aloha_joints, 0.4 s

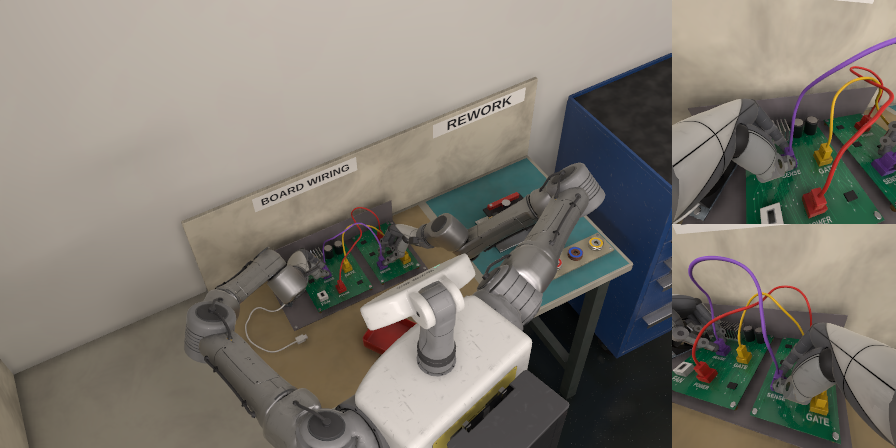R joints 32 82 -77 112 -19 -20 149, 558 -327 48, 18 56 -81, 96 -29 1, 1, tips 17 39 134, 17 64 135, 7 49 68, -11 47 61. L joints 83 19 -99 68 -124 16 -85, 650 -183 48, -13 -57 -81, -97 25 -2, 3, tips 16 -37 134, 17 -63 135, 7 -48 67, -11 -46 60. Torso joints 740. Base. Camera -412 494 1690, 54 -37 -76, -66 -75 -10
[1.445, 0.334, -1.736, 1.188, -2.168, 0.282, -1.489, 0.02, 0.016, -0.037, 0.134, 0.017, -0.063, 0.135, 0.007, -0.048, 0.067, -0.011, -0.046, 0.060, 0.554, 1.428, -1.341, 1.955, -0.332, -0.358, 2.598, 0.01, 0.017, 0.039, 0.134, 0.017, 0.064, 0.135, 0.007, 0.049, 0.068, -0.011, 0.047, 0.061, 0.740, 0.000, 0.000, 0.000]

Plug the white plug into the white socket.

[1.444, 0.330, -1.740, 1.182, -2.165, 0.281, -1.492, 0.05, 0.016, -0.035, 0.134, 0.017, -0.064, 0.135, 0.007, -0.049, 0.067, -0.011, -0.045, 0.060, 0.552, 1.425, -1.341, 1.951, -0.332, -0.356, 2.599, 0.16, 0.014, 0.026, 0.135, 0.016, 0.074, 0.136, 0.007, 0.047, 0.077, -0.011, 0.043, 0.072, 0.739, 0.000, 0.000, 0.000]
